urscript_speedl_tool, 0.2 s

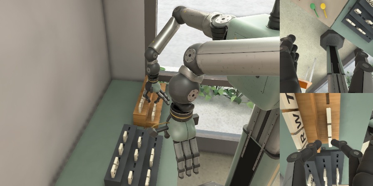R 57 856 1117, -1 100 1, 98 2 -19, 20, tips 0 -20 144, 23 98 133, 0 18 146, -23 99 132. L 100 545 456, 0 100 0, -31 0 95, 126, tips 0 76 145, 23 -74 147, 0 -74 147, -23 -74 147. Base. Camera 1796, -1 58 82, 100 2 0

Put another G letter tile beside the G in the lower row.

speedl(in_tool([-0.231, -0.062, -0.017, 0.00, 0.00, 0.00]), a=5) # right
rq_move(213) # right
set_thumb([0.000, 0.000, 0.000]) # right
set_index([0.000, 0.000, 0.000]) # right
set_middle([0.000, 0.000, 0.000]) # right
set_ring([0.000, 0.007, -0.006]) # right
speedl(in_tool([0.005, 0.000, 0.002, 0.00, 0.00, 0.00]), a=5) # left
rq_move(0) # left
set_thumb([0.000, 0.000, 0.000]) # left
set_index([0.000, 0.000, 0.000]) # left
set_middle([0.000, 0.000, 0.000]) # left
set_ring([0.000, 0.000, 0.000]) # left
set_base([0.000, 0.000, 0.00])
